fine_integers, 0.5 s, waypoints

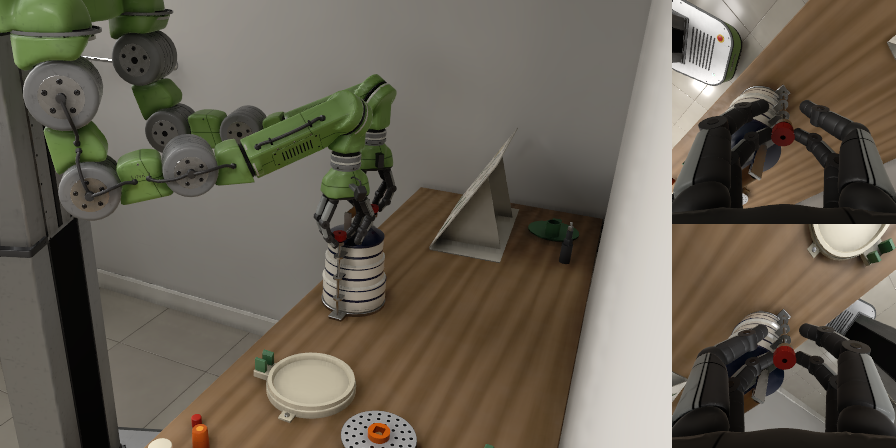R 547 -42 204, 0 -1 -100, -91 -42 0, 34, tips 18 -25 147, 18 25 146, -18 19 146, -18 -19 146. L 600 153 202, 0 0 -100, 91 42 0, 33, tips 19 25 147, 18 -25 147, -18 -19 146, -18 18 145. Base. Camera 576 -1199 724, -4 92 -39, 100 5 3
54708,-4227,20374,26455,-16882,66,3414,1826,-2504,14657,1842,2511,14634,-1843,1923,14581,-1842,-1865,14574,60021,15337,20209,-16948,-26452,17,3342,1871,2470,14682,1842,-2472,14675,-1842,-1922,14577,-1842,1779,14540,0,0,0

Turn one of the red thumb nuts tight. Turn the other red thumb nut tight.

54123,-4434,20469,23322,-20996,66,3451,1825,-2511,14656,1842,2549,14628,-1842,346,13983,-1842,-288,13965,60578,15461,20216,-21071,-23336,-54,3350,1872,2478,14680,1842,-2481,14669,-1842,-347,13990,-1842,262,13959,-1,0,1
